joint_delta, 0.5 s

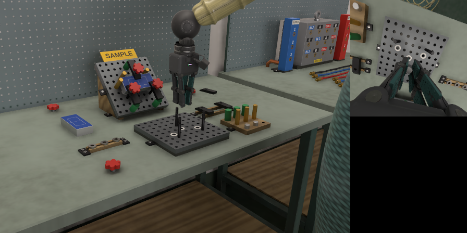R joints 137 -1 52 97 -39 -59 55, 647 192 128, 2 0 -100, -17 98 -1, 13. Torso joints 487. Base. Camera -300 753 489, 81 -46 -36, -48 -88 3

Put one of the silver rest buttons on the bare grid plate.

R493502500505491509505487 B500500500
